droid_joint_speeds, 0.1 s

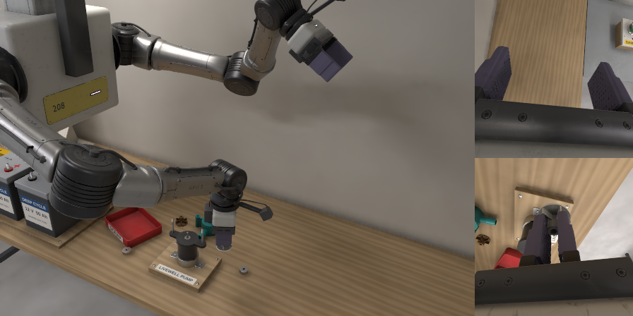R joints 79 13 -105 83 81 -71 -133, 523 -5 160, 1 0 -100, 44 -90 0, 12. L joints 79 16 -41 86 27 -94 38, 699 129 593, 82 0 -57, 0 -100 0, 94. Torso joints 463. Base. Camera 865 -692 808, -37 80 -48, 89 44 5

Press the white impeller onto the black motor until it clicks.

[0.16, 0.13, 0.05, 0.79, -0.06, -0.20, 0.63, 1.00, 0.00, 0.00, 0.00, 0.00, 0.00, 0.00, 0.00, 0.00, 0.000, 0.000, 0.000, 0.00]
